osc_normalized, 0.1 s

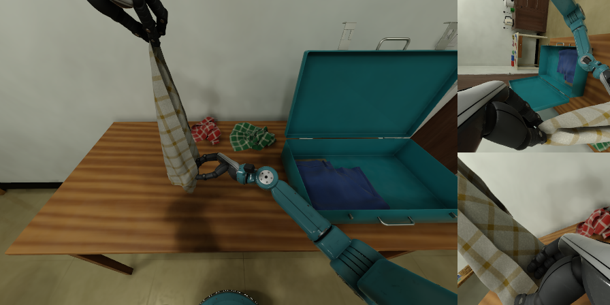R 489 100 158, -27 95 -17, 96 27 -1, 36, tips 15 21 125, 21 73 125, 4 73 125. L 503 136 521, 65 -11 -75, 16 99 0, 0, tips 14 -39 125, 21 -52 126, 4 -51 125. Base. Head 0 46. Camera 158 0 582, 70 0 -72, 0 -100 0

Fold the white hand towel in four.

[-0.014, 0.014, -0.003, 0.000, 0.000, 0.000, 0.25, 0.000, 0.000, 0.000, 0.000, 0.000, 0.000, 0.000, 0.000, 0.000, 0.000, 0.000, 0.000, 0.000, 0.000, 0.000, 1.00, 0.000, 0.000, 0.000, 0.000, 0.000, 0.000, 0.000, 0.000, 0.000, 0.000, 0.000, 0.000, 0.000, 0.000]
